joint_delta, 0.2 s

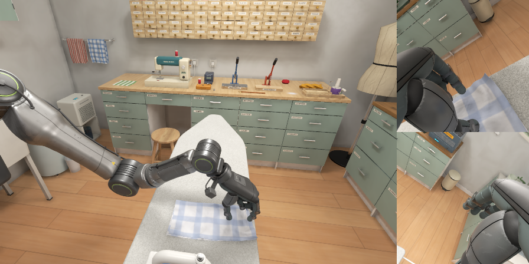R joints 121 7 36 13 -115 27, 709 44 1567, 0 0 -100, 100 0 0, 114, tips 18 -13 147, 25 124 148, 5 125 149, -15 125 145, -33 123 122. L joints 37 15 90 8 -89 14, 764 283 920, 0 0 -100, -100 -8 0, 29, tips 18 -23 148, 19 -88 150, 7 -52 89, -12 -48 79, -25 -46 71. Torso joints 772. Camera 686 -169 1469, -11 87 -48, 99 14 1

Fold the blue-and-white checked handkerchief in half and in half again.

L502500494500505499502t500501500i500499500m500500500r500500500l501500500
